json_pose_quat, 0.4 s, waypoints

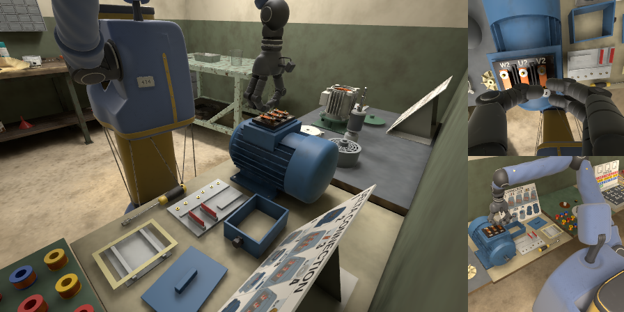R 670 135 285, 0 -1 -100, -5 -100 1, 5, tips 0 -15 158, 15 9 159, -15 15 161. Camera 1155 -418 534, -65 57 -51, 65 76 2
{"arm": {"position": [0.670, 0.135, 0.285], "rotation": [0.004, 1.000, -0.027, -0.001], "gripper": 0.005, "thumb": [0.000, -0.015, 0.158], "index": [0.015, 0.009, 0.159], "middle": [-0.015, 0.015, 0.161]}}

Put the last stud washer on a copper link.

{"arm": {"position": [0.668, 0.138, 0.276], "rotation": [0.001, 1.000, -0.026, -0.002], "gripper": 0.000, "thumb": [0.000, -0.013, 0.157], "middle": [-0.015, 0.011, 0.158]}}
